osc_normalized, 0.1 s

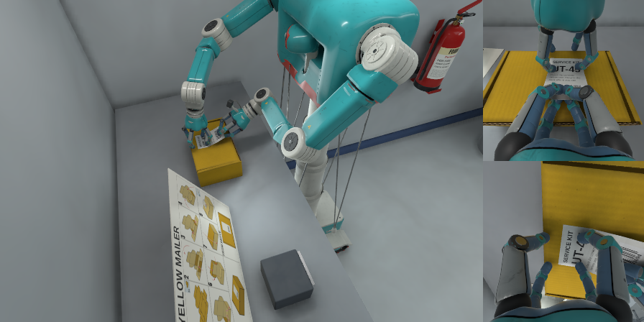R 496 -47 102, 11 1 -99, -76 65 -7, 60, tips 0 -36 123, 36 0 123, 0 37 123, -36 0 123. L 404 -43 111, 87 -2 -50, 34 -71 61, 0, tips 0 6 122, 7 0 123, 0 -6 124, -6 0 122. Base. Camera 545 787 891, -16 -64 -75, -95 31 -6

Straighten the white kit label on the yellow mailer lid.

[0.000, 0.000, 0.000, 0.000, 0.000, 0.000, -0.03, 0.000, 0.000, 0.000, 0.000, 0.000, 0.000, 0.000, 0.000, 0.000, 0.000, 0.000, 0.000, -0.001, -0.006, 0.000, 0.001, -0.002, 0.024, 1.00, 0.000, 0.000, 0.000, 0.000, 0.000, 0.000, 0.000, 0.000, 0.000, 0.000, 0.000, 0.000, 0.000, 0.000, 0.000]
